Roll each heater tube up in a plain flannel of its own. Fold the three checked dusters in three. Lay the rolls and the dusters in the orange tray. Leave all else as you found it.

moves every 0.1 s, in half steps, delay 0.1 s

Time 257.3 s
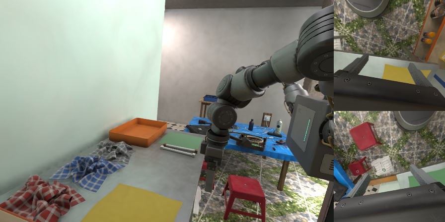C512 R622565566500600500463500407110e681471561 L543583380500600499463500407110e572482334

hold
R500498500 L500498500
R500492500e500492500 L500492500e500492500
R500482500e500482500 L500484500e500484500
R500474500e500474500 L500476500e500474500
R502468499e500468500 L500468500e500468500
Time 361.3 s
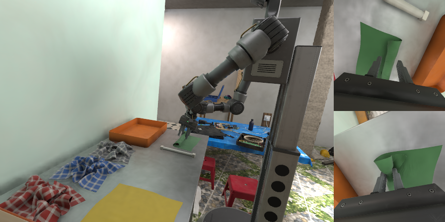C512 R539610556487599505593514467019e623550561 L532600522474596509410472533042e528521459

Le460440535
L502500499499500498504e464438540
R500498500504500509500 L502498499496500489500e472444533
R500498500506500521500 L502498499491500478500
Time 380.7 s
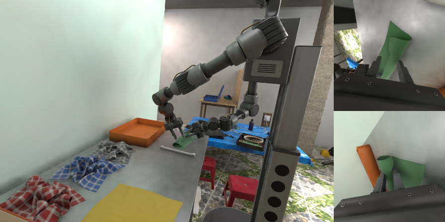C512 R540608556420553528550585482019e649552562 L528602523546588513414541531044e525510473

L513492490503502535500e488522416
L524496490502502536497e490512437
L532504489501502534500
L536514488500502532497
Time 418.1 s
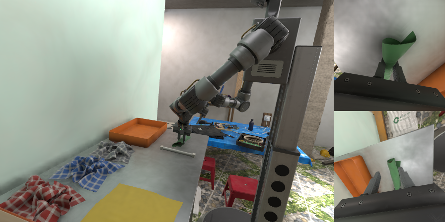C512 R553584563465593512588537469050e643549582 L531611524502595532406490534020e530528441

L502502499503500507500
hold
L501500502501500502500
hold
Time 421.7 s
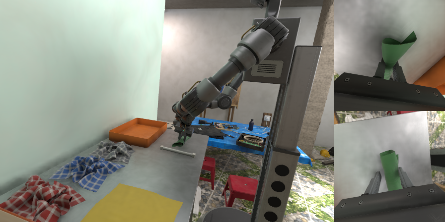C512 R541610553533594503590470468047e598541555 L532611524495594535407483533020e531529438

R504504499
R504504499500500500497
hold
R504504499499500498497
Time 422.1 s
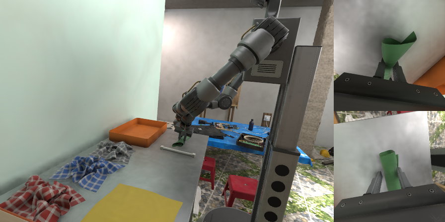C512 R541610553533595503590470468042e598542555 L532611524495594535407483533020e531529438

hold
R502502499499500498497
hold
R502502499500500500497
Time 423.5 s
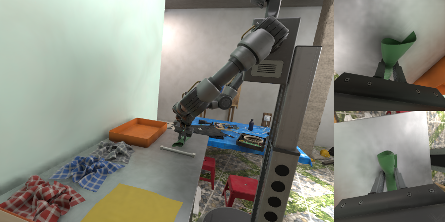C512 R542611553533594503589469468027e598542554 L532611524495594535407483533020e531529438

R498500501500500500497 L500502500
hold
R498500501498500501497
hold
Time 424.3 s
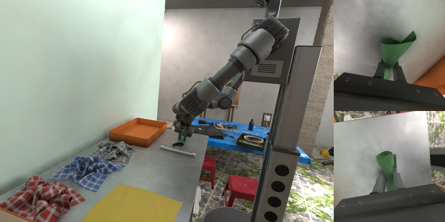C512 R542610553533594502590470468021e599542554 L531611524495594535407483533020e531529438

R499500503500500500497
R498500501
R500502500500500500497
hold
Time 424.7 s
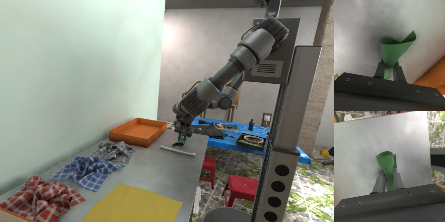C512 R542611553533594502590469468021e598542554 L531611524495594535407483533020e531529438

L500500500500500500496
L500500500500500500509
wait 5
R499500503503500507500
R499500503506500515500 L498500501
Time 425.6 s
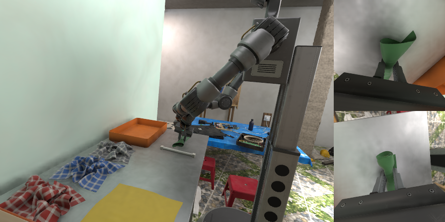C512 R541610553532595503590471468021e599542555 L531611524495593535407483533021e532529438

R499500503509500522500 L498498501
R496498501510500526497 L498498501
R496498501511502528497 L498496501
R496498501509500529497
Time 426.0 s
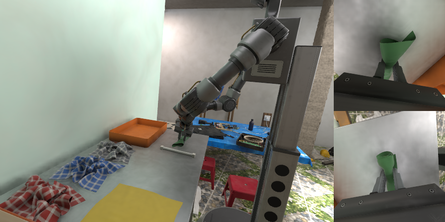C512 R541610554514599510594490466021e609546558 L531610524495593535407483533020e531529438

R496498501509500527497 L498498501
R496498501509500527497e532508520 L498498501
R496498501510500526497 L498496501
R496496501510500524497 L498496501
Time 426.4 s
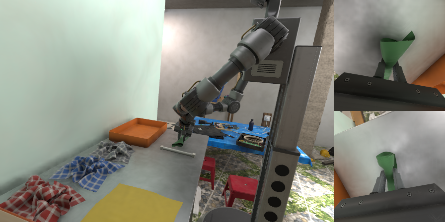C512 R540610554494598517594511466021e616549562 L531610525495594535407483533020e531529438

R496498501510500524497 L498498501
R496498501508500525497 L498498501
R498498501508500525497 L498496501
R498496501508500525497 L498496501
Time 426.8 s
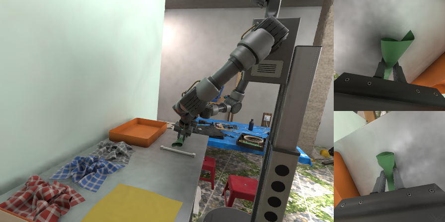C512 R539609554477595523590530468021e621549569 L530609525495593535407483533020e531528439

R496496501510500526497 L498498501
R496498501510500526497
R496500501508500525497 L498500501
R496498501508500525497 Le493492505
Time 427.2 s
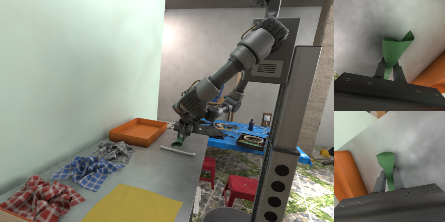C512 R539609554460587529582548470021e623548576 L530609525495594535407483533020e531528439

R496498501510500524500 L498498501
R496498501510500524500
R496500501509500527497 L498500501
R496500501509500529500
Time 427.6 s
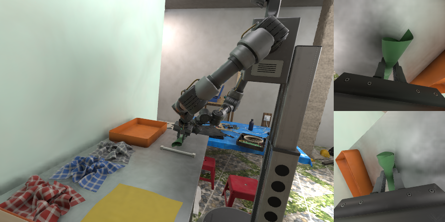C512 R538608554447578534574562474021e622548577 L529609525495594535407483533020e530527439

R496498501511502528500 L498500501
R498498501512502530500
R498498501510500526500 L498500501
R497500499506500519500
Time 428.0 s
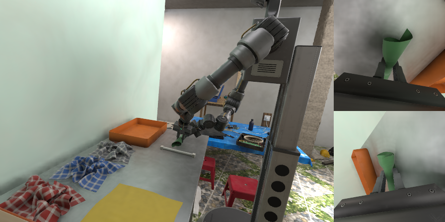C512 R537608555432562539559578479021e624548574 L529609525495593535407483533020e530527439

hold
R500500500501500502500
hold
R500500500500500500497
R500500500500500500497
hold
R500500500500500500497
R500500500500500500497
R500498500500500500497 L500500500500502500507
R500498500500500500497
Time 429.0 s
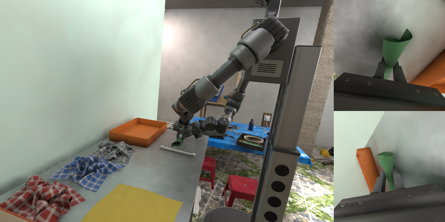C512 R537608555428557540554582481021e624549572 L529609525495594535407483533020e529527440

hold
R498500501500500500497
R500500500500500500497
R500500500
hold
R500500500501500502497
hold
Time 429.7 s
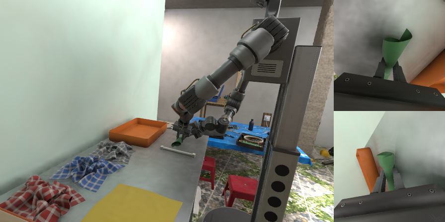C512 R537608555428557540554582481021e624549572 L529609525495593535407483533020e529527440

hold
R500498500500500500505
R500498500500500500509
R500496500
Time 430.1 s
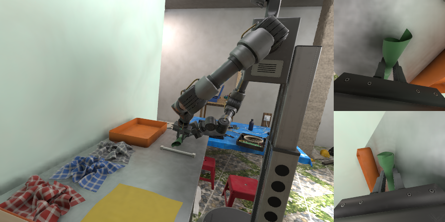C512 R537608555428556540553582481028e624549572 L529609525495593535407483533020e529527440

R502498499
R506498498499500496500
R511496496498500494505
R517494495497500493500
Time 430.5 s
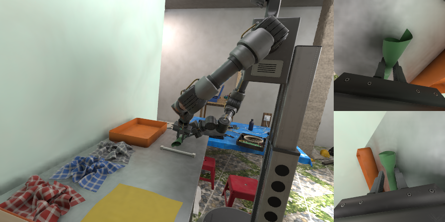C512 R538607554429558540555581480034e625549572 L529609525495594535407483534020e529527440

R519492493496500489500
R515490494493500481500
R509488496492500475505
R506486500490500470500
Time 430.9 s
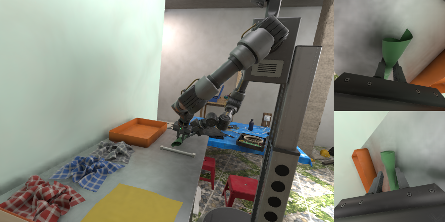C512 R542605553437569537565572477040e625549575 L529609525495594535407483534020e529527440

R504484499488500466500
R504486499488500464500
R501488497488500466505
R498488501489502468500
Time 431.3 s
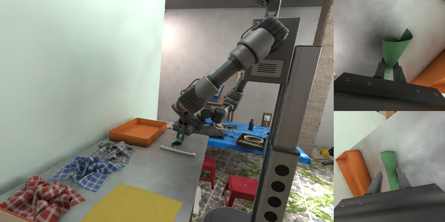C512 R542602553457585530581551471045e620547577 L529609525495594535407483534020e529527440

R496490501487500468500
R494490502487500468500
R494492502489500468504
R493494503489500468500
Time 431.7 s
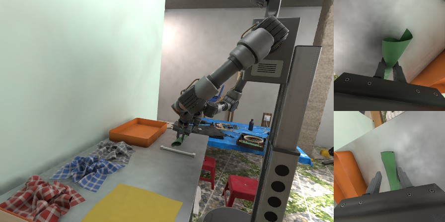C512 R541600553478595523590528468049e616547573 L529609525495594535407483534020e529527440

R493498503489500468500
R489500504489500468500
R485500506489500468500
R484500504487500468500
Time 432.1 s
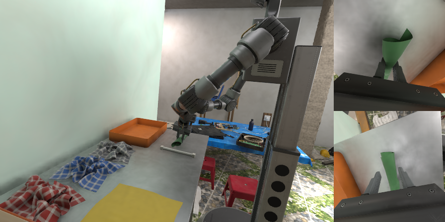C512 R539600554499599515594506466049e611546567 L529609525495594535407483534020e529527440

R486502503488500470500
R489504504489500468500
R491506504488500466500
R493508503490500470500
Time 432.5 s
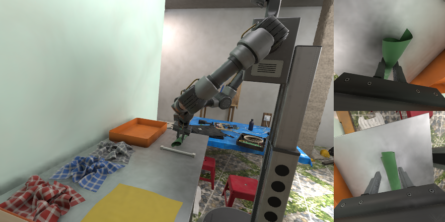C512 R537601555523597507592481467049e599542560 L529609525495594535407483534020e529527440

R494506500493500477500
R496502501496500489500
R500500500
R503500501500500500500
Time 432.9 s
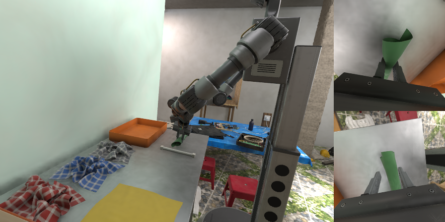C512 R536602555536593501589466468049e589536556 L529609525495594535407483534020e529527440

hold
R498500501
hold
hold
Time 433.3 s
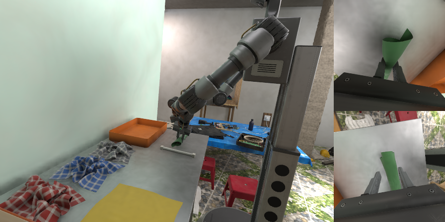C512 R536602555537593502589466468049e589536556 L529609525495594535407483534020e529527440

hold
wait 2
R502504499e509508501
R502508499
R504510499
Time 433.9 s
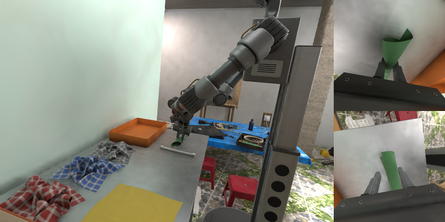C512 R536602555537593502589466468049e589536556 L529609525495594535407483534020e529527440

R506514498
R507520497
R507524497
R507522497
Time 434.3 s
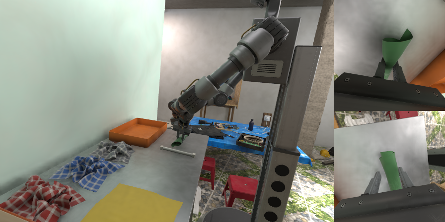C512 R537606555536593502589466468049e590537555 L529609525495594535407483534020e529527440

R507518497500500500497
R506512498
R504504499500500500497
R502500499
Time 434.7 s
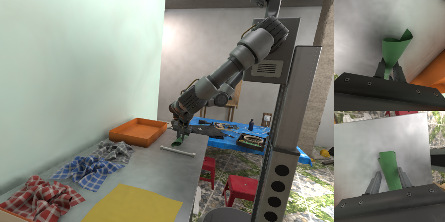C512 R538609554537593502588466468043e591537553 L529609525495594535407483534020e529527440

R502498499500500500497
hold
R500500500501500502497
R503500501
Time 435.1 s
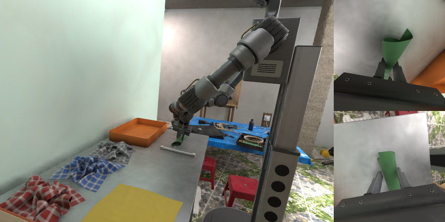C512 R538609554536593502589466468037e591537553 L529609525495594535407483534020e529527440

R503500501500500500497
hold
hold
hold
R500498500500500500497
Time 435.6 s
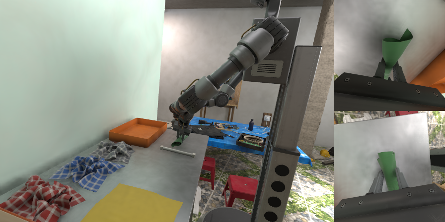C512 R539609554536593502589466468034e592538553 L529609525495594535407483534020e529527440

hold
R500500500500500500497
hold
hold
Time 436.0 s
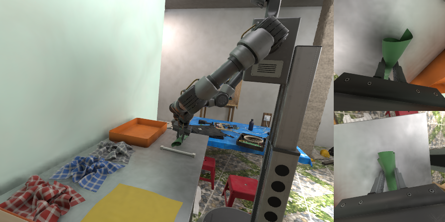C512 R539609554536593502589466468028e591538554 L529609525495594535407483534020e529527440

hold
hold
hold
R502500499500500500497
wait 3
R500500500500500500497
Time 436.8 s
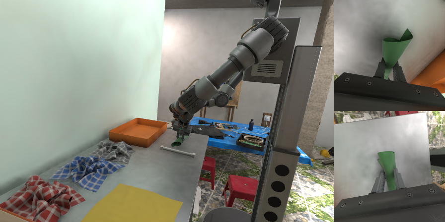C512 R539609554536593502589466468025e592538553 L529609525495594535407483534020e529527440

hold
R500498500500500500497
hold
R500500500500500500497
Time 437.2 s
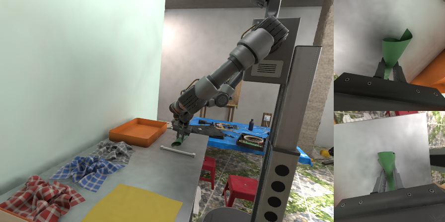C512 R539609554537593502589466468020e592538554 L529609525495594535407483534020e529527440

hold
hold
hold
L500498500500500500509
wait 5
R498500501503502507500
R498500501506502515500
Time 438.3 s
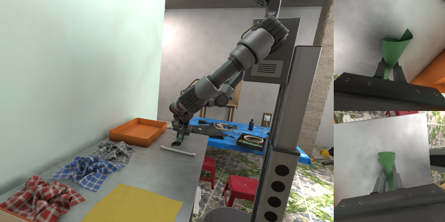C512 R538609554535594502589468468020e592538554 L528609525495594535407483533020e529527440

R501502502509500522500
R501500502509500529500
R501500502510500530500
R498500501512502530500
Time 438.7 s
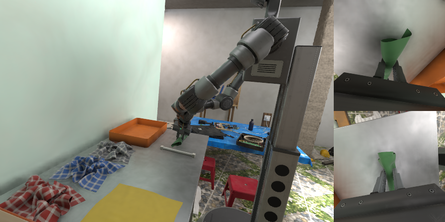C512 R538609554516598509594487467020e603544556 L529609525495593535407483533020e529527440

R498500501511502528500
R498500501510500526500
R498500501508500525500
R498500501508500525500 L502498499
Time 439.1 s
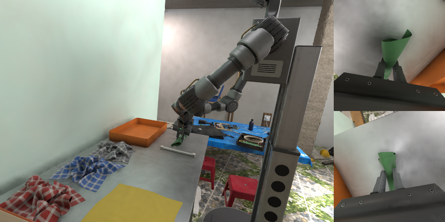C512 R538609554497599516594508467020e613548560 L528609525495593535407483533020e529527440

R500500500509502527500
R498500501510502526500
R498500501510500526500
R498500501509500527500
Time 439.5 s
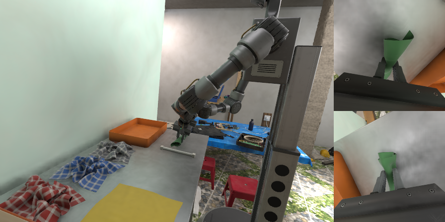C512 R538609554478595523590528468020e619549564 L529608525495594535407483533020e529527439

R498500501509502527500
R498500501508502525500
R498498501508500525500
R498498501510500526500
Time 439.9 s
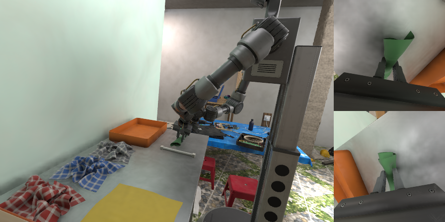C512 R538609555461588528583546470020e625550568 L529608525495594535407482533020e529527439

R498500501510502526500
R498500501509502527500
R499498503509502527500
R499498503509502529500
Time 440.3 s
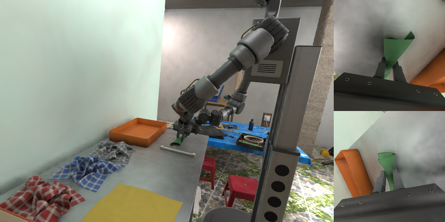C512 R537609555447578533574562474020e627550569 L529608525495593535407482533020e529527439

R498498501510502530500
R498498501511500532500
R498498501509500527500
R498498501506502519500
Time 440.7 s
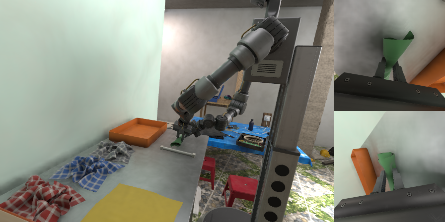C512 R537608555431560539558579480020e631551567 L529608525495593535407482533020e529527439

R500500500504502509500
R500500500
hold
hold
hold
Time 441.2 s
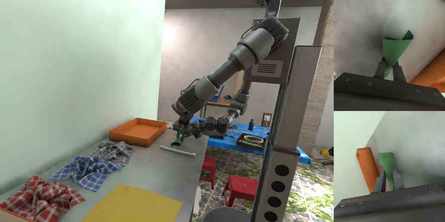C512 R537608555429557541554582481020e631551566 L529608525495593535407482533020e529527439

hold
L500500500499500498510
L500500500499500498508
L500500500500500500500
hold
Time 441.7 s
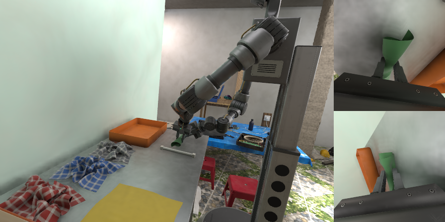C512 R537608555429557541554582481020e631551566 L529609525495594535407483533028e529527440

hold
hold
L500500500500500500509
hold
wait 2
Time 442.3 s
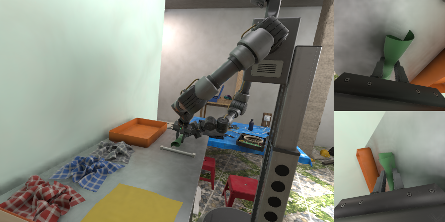C512 R537608555429557541554582481020e631551566 L529609525495594535407483533033e529527440

L502498499500500500505
L502494499
L500486496
L501472491
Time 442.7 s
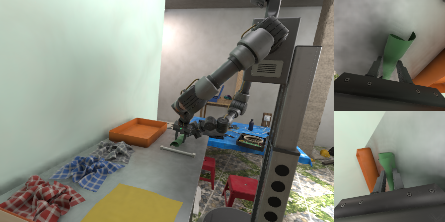C512 R537608555429557541554582481019e631551566 L529608525495594535407483533042e529527439

L501464487
L502464484
R500500500499500498500 L504470483498498501500
R500500500498500494500 L501480482497496499500
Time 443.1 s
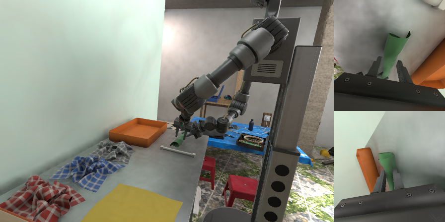C512 R537608555429557541554582481019e631551566 L529601522495594535407483533042e527525435

R500500500495500487500 L501486482495492498500
R501502502491500478500 L501490480492488497500
R501504502489500472500 L500490478490482496500
R500504500487500468500 L499490477487478494500
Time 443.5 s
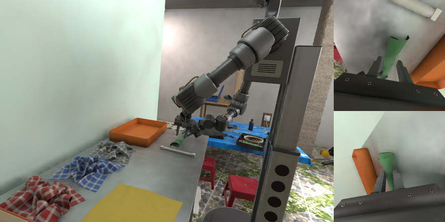C512 R537608555436567538564574477019e630551568 L529598518494595531405485527042e526524435

R500502500489500468500 L500490478485474495500
R500502500490500470500 L499492477484470493500e492490529
R500504500489500472500 L497494475484468493500e482478531
R500504500489500472500 L498494475484468492500e473468535
